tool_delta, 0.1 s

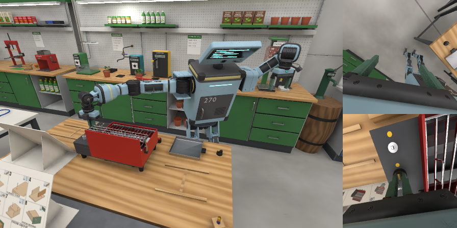R -504 594 951, 0 100 0, 96 0 -28, 12. L 688 357 1066, 0 100 0, -97 0 -24, 110. Base. Camera 1615, 0 46 89, 100 0 0

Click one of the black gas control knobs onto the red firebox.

R499500498500500500512 L500500500 B500500500
